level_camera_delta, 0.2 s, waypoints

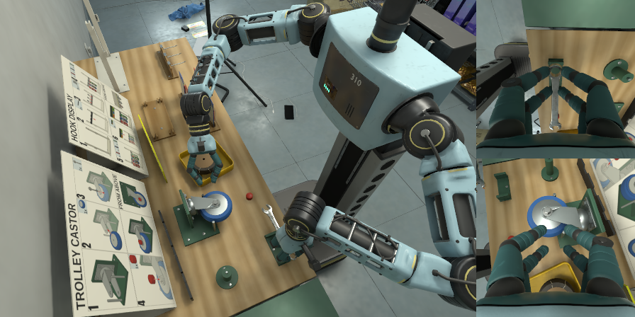R -91 749 467, 12 76 -64, -98 0 -17, 24, tips 18 -20 131, 19 20 131, -19 20 131, -19 -19 131. L 139 761 255, 0 100 0, -92 0 -39, 13, tips 19 14 131, 19 -15 131, -19 -12 131, -19 11 130. Base. Camera 1672, 0 81 59, 100 -1 0

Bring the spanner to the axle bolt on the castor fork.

R500500500500500500499i500500500m500499500r500500500 L496501507500492500487t500490496i500517493m500516493r500485493 B500500500
